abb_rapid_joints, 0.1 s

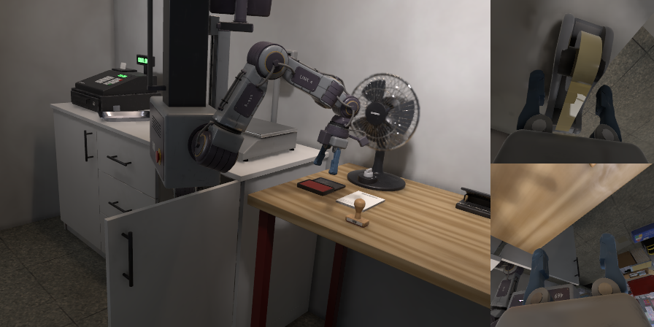R joints 159 1 3 100 5 -73 -2, 368 -217 508, -23 0 -97, 0 -100 0, 72. L joints 3 -8 -101 84 29 82 85, 163 433 44, 11 -12 -99, -70 -71 1, 72. Torso joints 336. Base. Camera -270 -1248 866, 34 89 -29, 94 -34 6
T_ROB_R: MoveAbsJ [158.8,1.1,3.0,99.5,4.8,-72.5,-2.0], vmax, fine, tool0;
T_ROB_R: g_MoveTo 72.0;
T_ROB_L: MoveAbsJ [2.5,-7.7,-100.9,84.4,29.1,82.0,85.2], vmax, fine, tool0;
T_ROB_L: g_MoveTo 72.0;
Set_torso [335.6];
Set_base [0.0,0.0,0.0];

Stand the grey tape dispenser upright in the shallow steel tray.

T_ROB_R: MoveAbsJ [158.9,1.1,3.0,99.5,4.8,-72.6,-2.0], vmax, fine, tool0;
T_ROB_L: MoveAbsJ [1.5,-6.4,-102.5,80.0,28.8,78.1,86.0], vmax, fine, tool0;
